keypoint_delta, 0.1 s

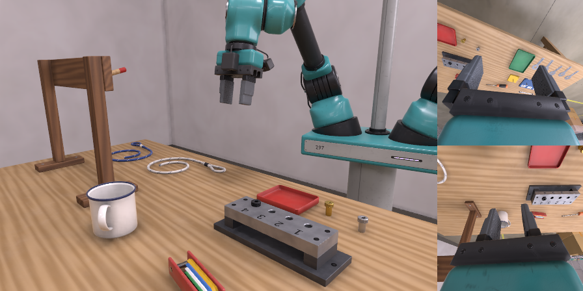R 37 80 725, -12 98 -17, 81 0 -58, 40. L 462 -10 549, 0 100 0, 81 0 -58, 94. Camera 1106, -1 25 97, 100 2 0

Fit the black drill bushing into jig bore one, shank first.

R516528463487495481487494481 L500500500
